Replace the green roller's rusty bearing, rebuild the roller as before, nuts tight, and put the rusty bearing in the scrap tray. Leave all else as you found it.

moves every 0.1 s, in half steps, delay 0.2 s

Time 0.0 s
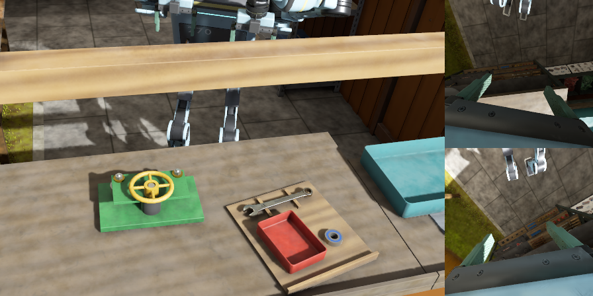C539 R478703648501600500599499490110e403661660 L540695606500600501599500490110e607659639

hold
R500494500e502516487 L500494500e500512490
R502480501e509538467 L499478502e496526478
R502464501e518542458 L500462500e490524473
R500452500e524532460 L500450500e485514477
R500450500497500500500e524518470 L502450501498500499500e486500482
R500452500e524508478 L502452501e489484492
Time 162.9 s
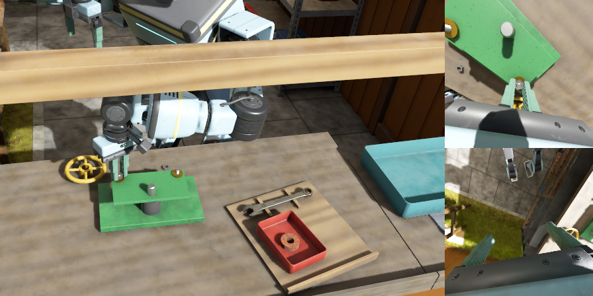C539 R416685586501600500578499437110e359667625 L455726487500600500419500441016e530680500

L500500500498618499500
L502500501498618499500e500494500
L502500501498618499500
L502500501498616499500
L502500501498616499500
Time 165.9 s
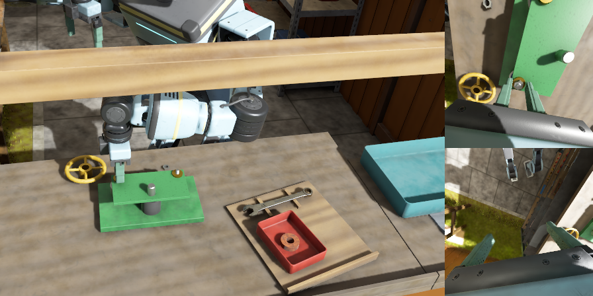C539 R416685586501600500578499437110e359667625 L455726487500600501524500403027e530681500

L500500500500398500500
L500500500500390500500
L500500500500388500500
L500500500502388501500
L500500500502388501500
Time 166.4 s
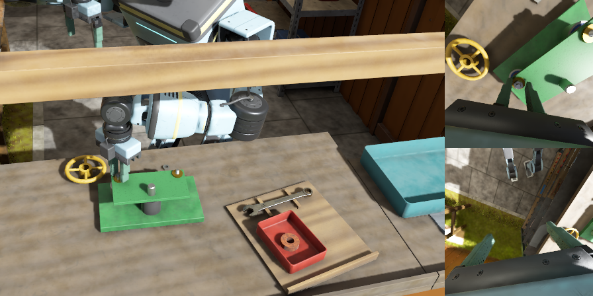C539 R416685586501600500578499437110e359667625 L455726487500600500584500446027e530680500

L500500500500388500500e500496500
L500500500500388500500
L500500500502388501500
L500500500502388501500
L500500500500386500500
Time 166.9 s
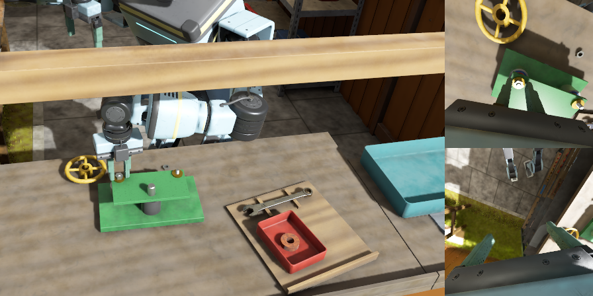C539 R416685586501600500578499437110e359667625 L455726487500600500589500545027e530680500

L500500500500386500500e500496500
L500500500500388500500
L500500500502388501500
L500500500502388501500
L500500500500386500500
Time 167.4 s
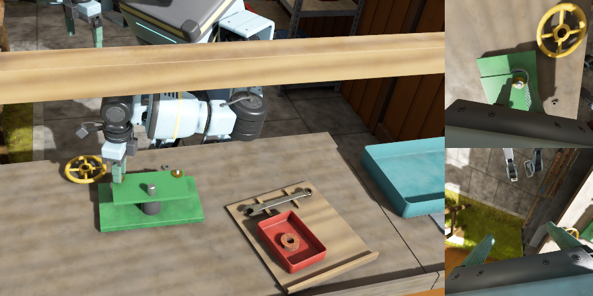C539 R416685586501600500578499437110e359667625 L455726487500600500505500600027e530680500

L500500500500388500500e500494500
L499500502500388500500
L500500500500388500500
L500500500500412500500
L500500500500456500500
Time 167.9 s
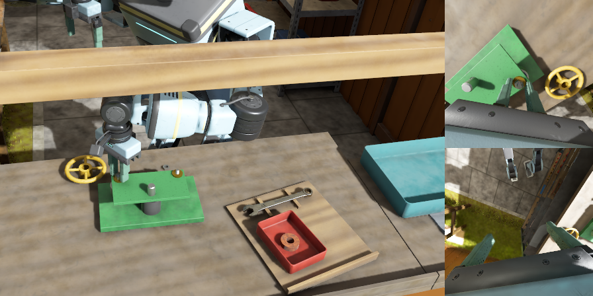C539 R416685586501600500578499437110e359667625 L455726487500600500416500554027e530680500

hold
hold
L500500500500502500473
hold
hold
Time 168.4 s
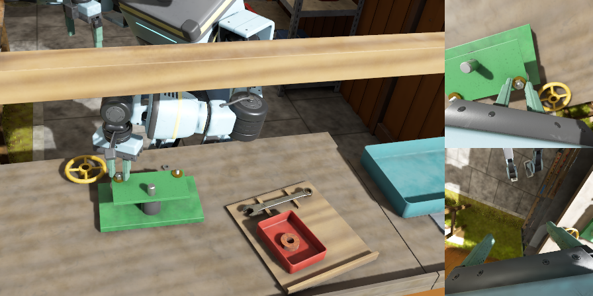C539 R416685586501600500578499437110e359667625 L455726487500600500404500527027e530680500

hold
L501500498500506500500
L501500498500544500500
L501500498500588500500
L501500498500608500500
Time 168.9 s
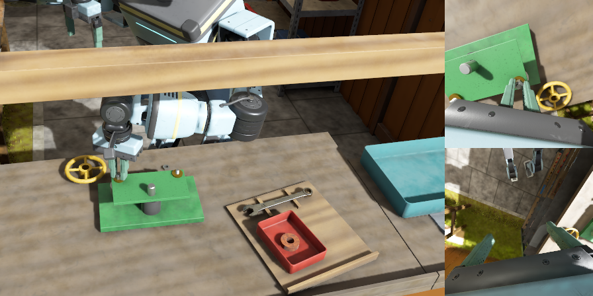C539 R416685586501600500578499437110e359667625 L455726487500600500406500533016e530680500

L501500498500610500500
L501500498498612499500e503494500
L500500500498612499500
L500500500498612499500
L500500500500610500500
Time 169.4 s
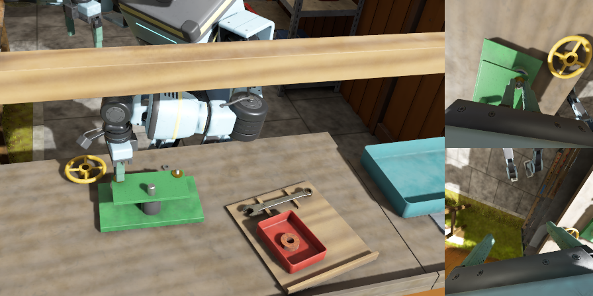C539 R416685586501600500578499437110e359667625 L455726487500600500476500597016e530680500

L500500500500610500500
L501500498497612500500
L500500500497612500500e504494501
L500500500498610499500
L500500500500612500500
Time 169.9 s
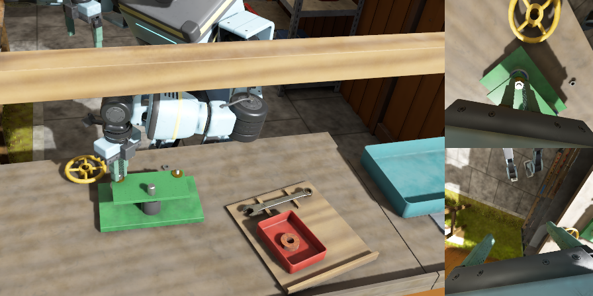C539 R416685586501600500578499437110e360667625 L455726487500600500571500571016e530681500

L500500500500612500500
L500500500498612499500
L500500500498612499500
L500500500498612499500
L500500500498604499500
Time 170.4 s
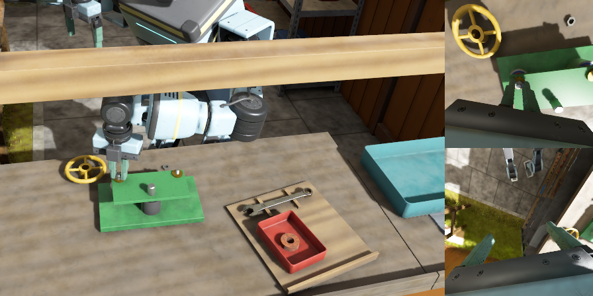C539 R416685586501600500578499437110e359667625 L455726487500600500597500476016e530681500

L500500500498568499500e500492500
hold
L503500500500506500500
hold
hold
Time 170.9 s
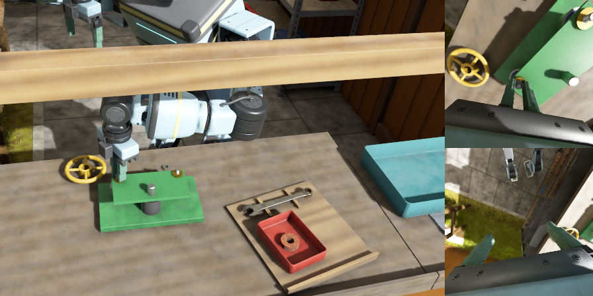C539 R416685586501600500578499437110e359667625 L455726487500600500566500425016e530680500

L500500500500502500511
hold
hold
hold
L500500500
hold
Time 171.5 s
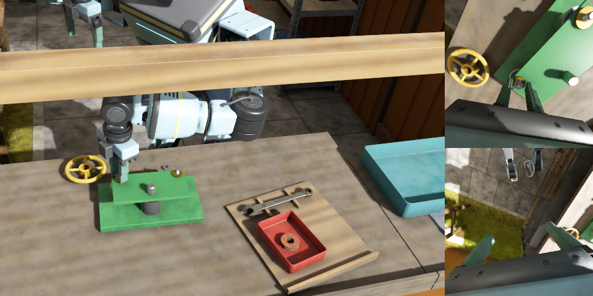C539 R416685586501600500578499437110e359667625 L455726487500600500566500424027e530680500

hold
L504472505500490500500
L509450511500476500500
L520456524500450500500
L529482535503422500500
L534508542503408500500
L536526546502402501500
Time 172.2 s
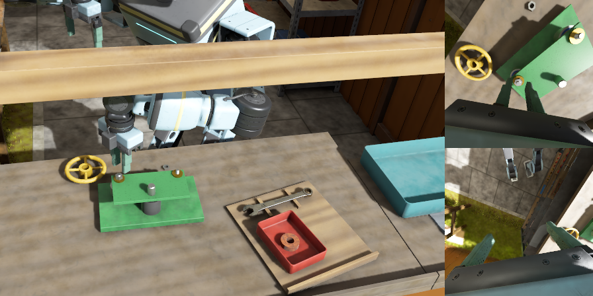C539 R416685586501600500578499437110e359667625 L457719489500600499579500439027e532677500

L535532547500400500500e544508504
L536532546500398500500e543504506
L538532547502398501500
L538534547502398501500
L537536549503398500500
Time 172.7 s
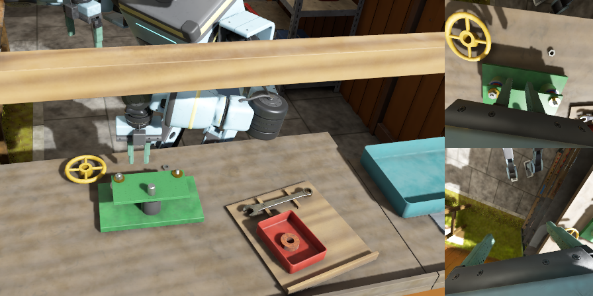C539 R416685586501600500578499437110e359667625 L467724501500600499597500524027e543679501

L535534547502398501500
L536534546502398501500e535508510
L536532546502398501500
L532528541502412501500
L524524532503432500500
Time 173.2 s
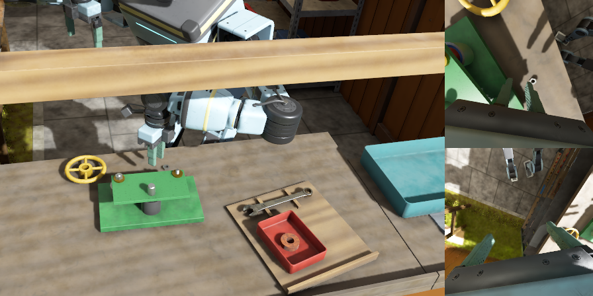C539 R416685586501600500578499437110e359667625 L477734514500600500538500593027e553683503

L514514518501458498500
L505504506500482500500
hold
L500500500500500500500
hold
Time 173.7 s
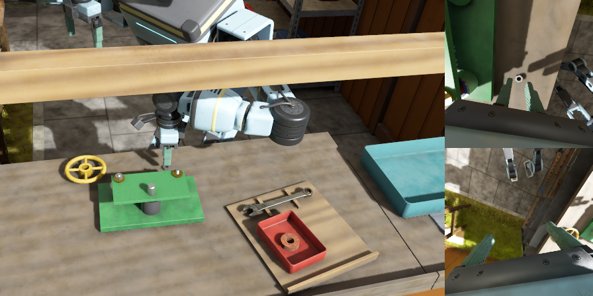C539 R416685586501600500578499437110e359667625 L482739521500600500485500599027e558685505

L500510500
L500526500500498500500
L498534499
L498532499500498500500
L498522499
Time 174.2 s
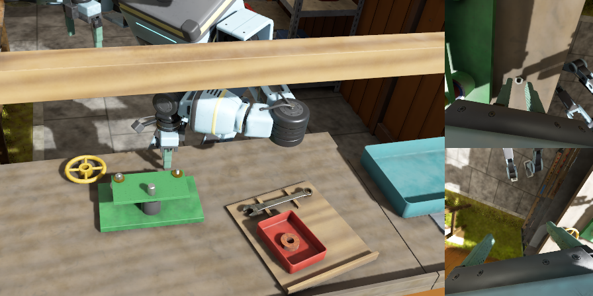C539 R416685586501600500578499437110e359667625 L483742521500600500484500599027e558686505

L500510500
hold
L500500500
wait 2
L500500500500500500473
hold
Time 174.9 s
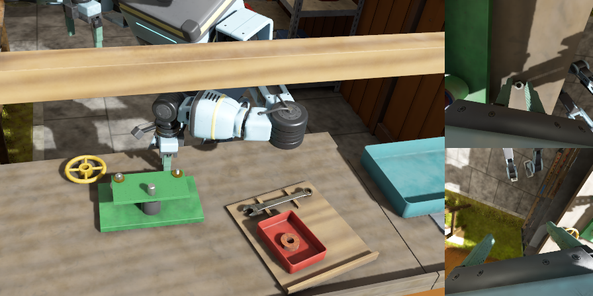C539 R416685586501600500578499437110e359667625 L482746521500600500484500599027e558688505

hold
hold
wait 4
L501470496500486500500
L505442489500468500500e507474500
L508434479500440500500e509468501
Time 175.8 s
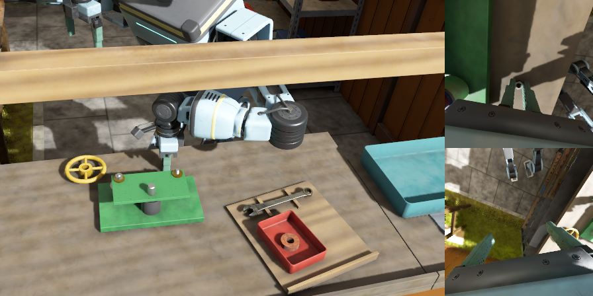C539 R416685586501600500578499437110e359667625 L482746521500600500484500599016e558688505

L511442471502412501500e514474505
L515452466502400501500e517480507
L513462465500398500500e514486505
L513468465501398498500e512490504
L513468465502398501500e511490505
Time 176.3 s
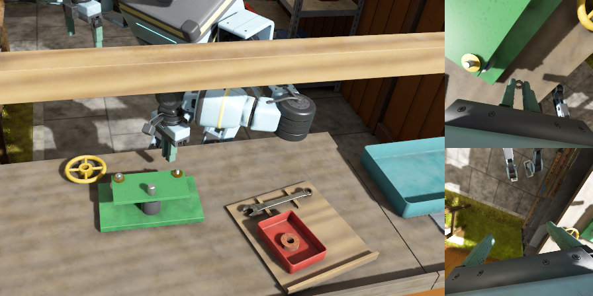C539 R416685586501600500578499437110e360667625 L484731515499600500429500571016e561682506

L514466463500398500500e511486505
L513468465500398500500e509486504
L513470465500398500500
L515474466500396500500
L513480465500400500500
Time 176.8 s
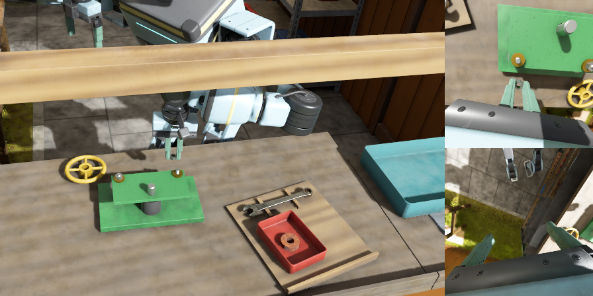C539 R416685586501600500578499437110e360666625 L488722505500600500401500484016e564678507

L512494467502406501500
L509518474500424500500
L506536482500444500500
L504526491500470500500
L502504497
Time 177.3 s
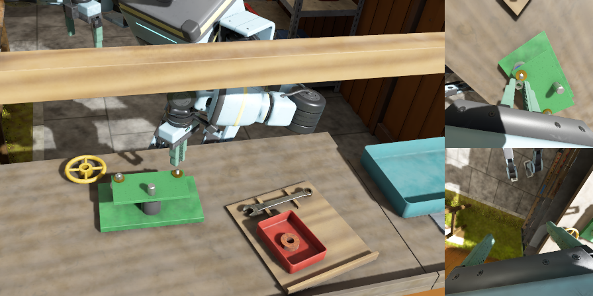C539 R416685586501600500578499437110e359667625 L491720496500600500449500414016e566678508

hold
hold
L500498500500500500500
hold
L500500500
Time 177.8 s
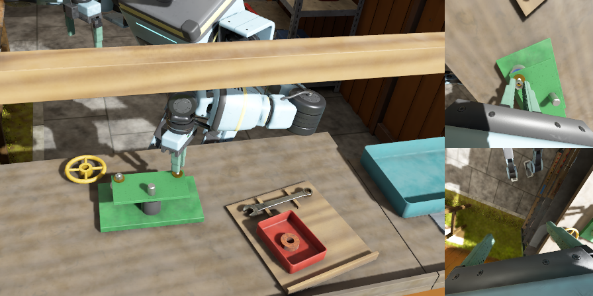C539 R416685586501600500578499437110e359667625 L491722495500600500461500408016e566679508

L500502500
L500504500
L500506500
L500510500
L500510500
L500510500
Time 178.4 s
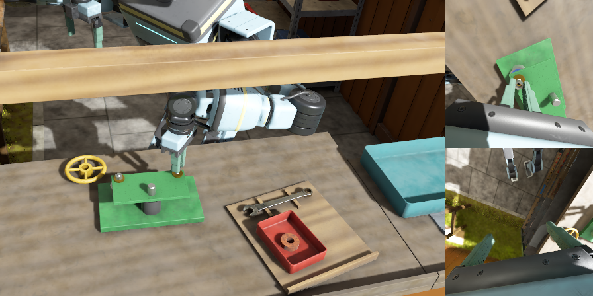C539 R416685586501600500578499437110e359667625 L491723495500600500461500408016e566679508

hold
hold
L500502500500548500500e500496500
L500502500500596500500
L500502500500614500500
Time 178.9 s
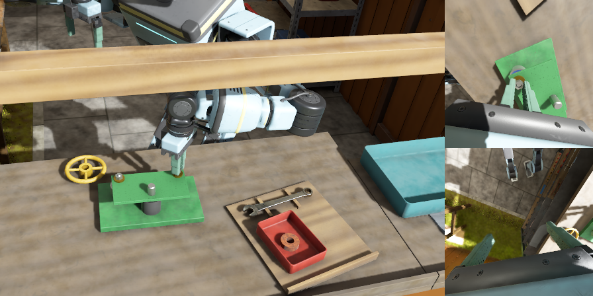C539 R416685586501600500578499437110e359667625 L491724495500600500461500408016e566680508

L500502500498618499500e500500500
L500502500498618499500
L500502500498618499500
L500502500500618500500e502498501
L502502501498616499500
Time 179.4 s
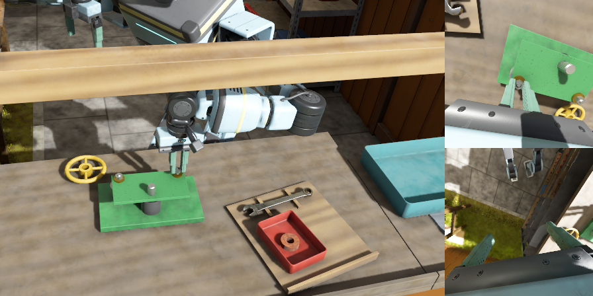C539 R416685586501600500578499437110e359667625 L491725495500600500402500482016e566680508

L502502501498616499500
L502502501500616497500
L502502501500616497500
L502502501498616499500e500498500
L503502500500616500500
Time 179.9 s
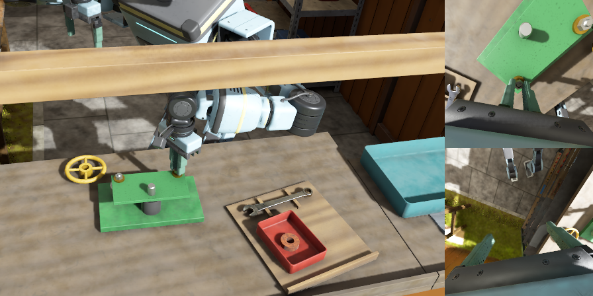C539 R416685586501600500578499437110e359667625 L491725495500600500439500579016e566680508

L503502500501616498500
L503502500500616497500
L503500500498616499500e502494501
L503500500498618499500
L501500498498616499500
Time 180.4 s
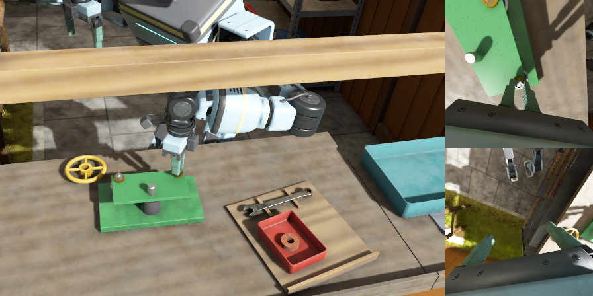C539 R416685586501600500578499437110e359667625 L491725495500600500540500592016e566681508

L501500498498616499500
L501500498498616499500
L501500498498616499500
L501500498498616499500e500494500
L501500498498618499500
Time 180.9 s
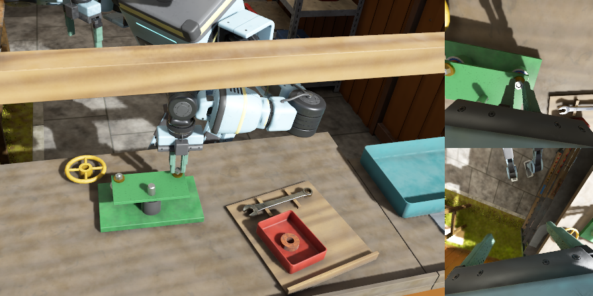C539 R416685586501600500578499437110e359667625 L491725495500600500600500507016e567681508

L501500498498616499500
L501500498498618499500
L501500498498608499500
L500500500498568499500
L500500500497526500500
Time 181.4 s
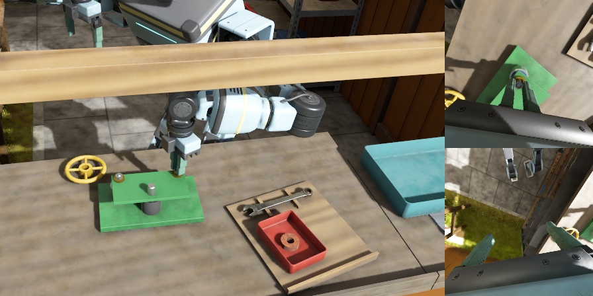C539 R416685586501600500578499437110e359667625 L491725495500600501553501415016e566681508

hold
hold
L500500500500500500511
hold
hold
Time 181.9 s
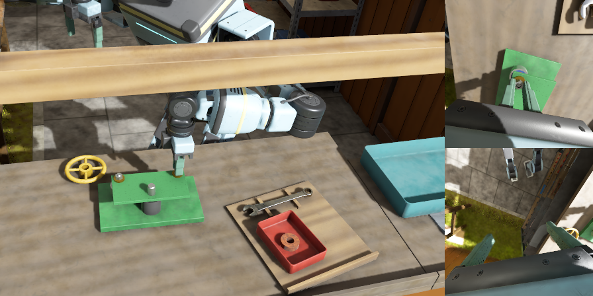C539 R416685586501600500578499437110e359667625 L491725495500600500524500403016e567681508

hold
L500500500500492500500
L500500500500452500500
L500500500500408500500e500494500
L500500500502386501500
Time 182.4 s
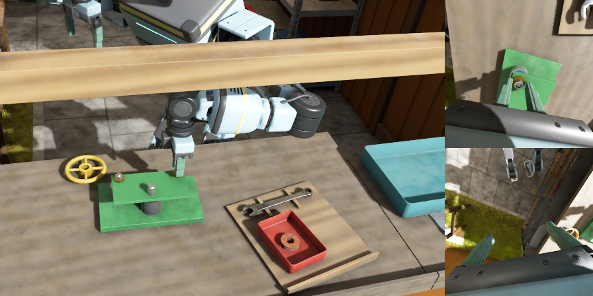C539 R416685586501600500578499437110e359667625 L491725495500600500527500404027e567681508

L500500500502382501500
L500500500502382501500
L500500500502382501500e500494500
L500500500502384501500
L500498500500384500500
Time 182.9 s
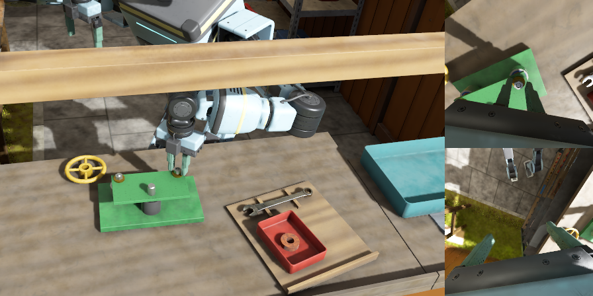C539 R416685586501600500578499437110e359667625 L491725495500600500595500469027e566681508

L500500500500382500500
L500500500502382501500
L500500500502382501500e500498500
L500500500502382501500
L500500500500384500500
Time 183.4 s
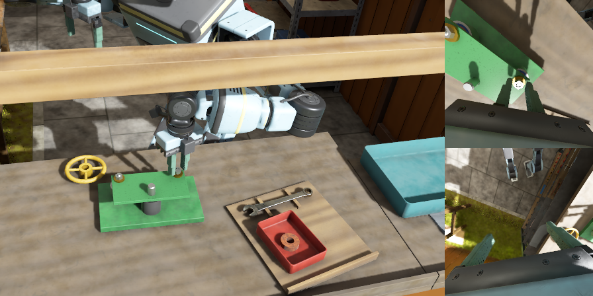C539 R416685586501600500578499437110e359667625 L491725495500600500572500569027e566681508

L500500500500384500500e500496500
L500500500500382500500
L500500500500382503500
L500502500502382501500
L500500500500382500500e500492500
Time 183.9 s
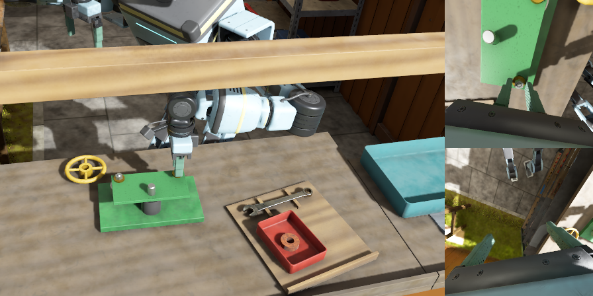C539 R416685586501600500578499437110e360667625 L491725495500600500472500596027e566680508

L500500500500382500500
L500498500502382501500
L500500500502384501500
L500500500500384500500
L500500500500382500500
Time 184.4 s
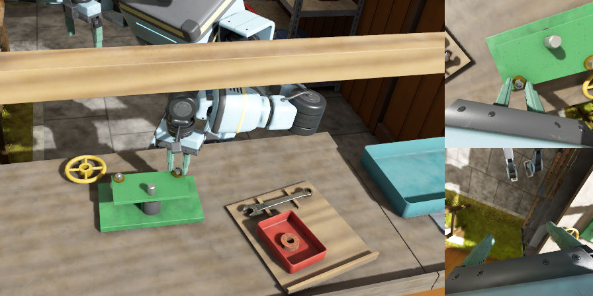C539 R416685586501600500578499437110e359667625 L491725495500600500402500518027e567679508

L500500500502390501500e500496500
L500500500502430501500
hold
L500500500500496500500
hold
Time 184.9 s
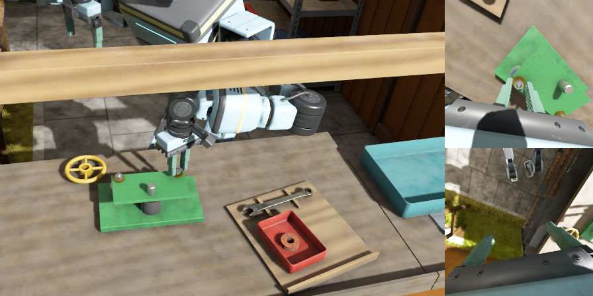C539 R416685586501600500578499437110e359667625 L491725495500600500427500431027e567679508

hold
L500500500500502500473
hold
hold
hold
